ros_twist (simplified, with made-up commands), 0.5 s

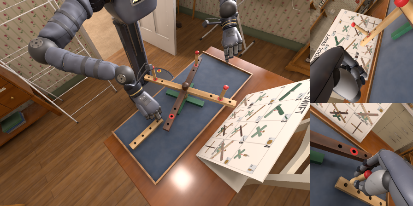R 575 -343 106, 5 0 -100, 100 2 5, 6, tips 15 35 125, 24 55 126, 6 58 125, -10 41 57, -22 41 52. L 629 100 141, 38 -8 -92, -55 78 -30, 0, tips 21 -44 80, 18 -48 124, 6 -44 75, -10 -40 67, -22 -39 60. Base. Camera 835 -472 659, -47 26 -85, 66 73 -14

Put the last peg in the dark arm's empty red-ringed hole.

right_twist: {linear: {x: 0.083, y: 0.062, z: 0.132}, angular: {x: 0.00, y: 0.01, z: -0.34}}
right_gripper: {position: 0.000}
right_thumb: {thumb_x: 0.000, thumb_y: 0.000, thumb_z: 0.000}
right_index: {index_x: 0.000, index_y: 0.000, index_z: 0.000}
right_middle: {middle_x: 0.000, middle_y: 0.000, middle_z: 0.000}
right_ring: {ring_x: -0.002, ring_y: 0.001, ring_z: -0.001}
right_little: {little_x: 0.000, little_y: 0.000, little_z: 0.000}
left_twist: {linear: {x: 0.000, y: 0.000, z: 0.000}, angular: {x: 0.00, y: 0.00, z: 0.00}}
left_gripper: {position: 0.000}
left_thumb: {thumb_x: 0.000, thumb_y: 0.000, thumb_z: 0.000}
left_index: {index_x: 0.000, index_y: 0.000, index_z: 0.000}
left_middle: {middle_x: 0.000, middle_y: 0.000, middle_z: 0.000}
left_ring: {ring_x: 0.000, ring_y: 0.000, ring_z: 0.000}
left_little: {little_x: 0.000, little_y: 0.000, little_z: 0.000}
cmd_vel: {linear: {x: 0.000, y: 0.000}, angular: {z: 0.000}}
